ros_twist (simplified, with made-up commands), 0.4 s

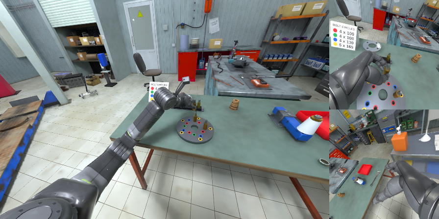R 299 -457 380, 73 41 -54, 39 -91 -15, 96, tips 15 -12 123, 21 106 124, 4 106 125, -13 107 122, -28 104 102. L 636 160 133, 41 -62 -67, -83 -56 1, 14, tips 14 -32 124, 24 -61 126, 6 -60 125, -10 -43 56, -22 -41 51. Base. Head 29 29. Camera 140 42 464, 70 42 -58, 47 -88 -7

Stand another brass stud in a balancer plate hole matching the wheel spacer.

right_twist: {linear: {x: -0.001, y: -0.001, z: 0.000}, angular: {x: 0.00, y: 0.00, z: 0.00}}
right_gripper: {position: 0.096}
right_thumb: {thumb_x: 0.000, thumb_y: 0.000, thumb_z: 0.000}
right_index: {index_x: 0.000, index_y: 0.000, index_z: 0.000}
right_middle: {middle_x: 0.000, middle_y: 0.000, middle_z: 0.000}
right_ring: {ring_x: 0.000, ring_y: 0.000, ring_z: 0.000}
right_little: {little_x: 0.000, little_y: 0.000, little_z: 0.000}
left_twist: {linear: {x: -0.186, y: -0.071, z: -0.068}, angular: {x: 0.01, y: 0.02, z: 0.08}}
left_gripper: {position: 0.000}
left_thumb: {thumb_x: 0.000, thumb_y: 0.000, thumb_z: 0.000}
left_index: {index_x: 0.000, index_y: 0.000, index_z: 0.000}
left_middle: {middle_x: 0.000, middle_y: 0.000, middle_z: 0.000}
left_ring: {ring_x: 0.000, ring_y: 0.000, ring_z: 0.000}
left_little: {little_x: 0.000, little_y: 0.000, little_z: 0.000}
cmd_vel: {linear: {x: 0.000, y: 0.000}, angular: {z: 0.000}}
head: {pan: 0.00, tilt: 0.00}
